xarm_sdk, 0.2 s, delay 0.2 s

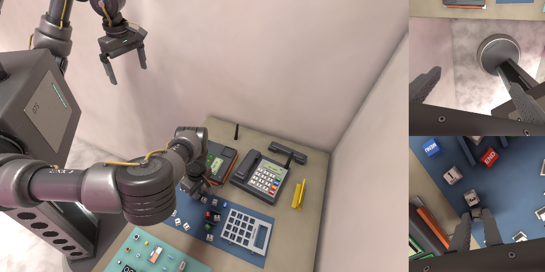R 541 -191 24, 0 0 -100, -77 -63 0, 19. L 376 70 394, 0 0 -100, -76 -65 0, 110. Base. Camera 495 -614 754, 12 69 -71, 98 -19 -1
right.set_servo_cartesian([541.2, -190.6, 24.5, 179.9, 0.2, -50.8])
right.set_gripper_position(149)
left.set_servo_cartesian([375.7, 70.4, 394.3, -179.9, 0.2, -49.3])
left.set_gripper_position(850)
base.move(0.0, 0.0, 0.0)

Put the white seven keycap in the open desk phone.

right.set_servo_cartesian([540.4, -190.7, 22.3, 180.0, 0.1, -50.8])
right.set_gripper_position(87)
left.set_servo_cartesian([375.5, 70.3, 394.4, -179.9, 0.1, -49.3])
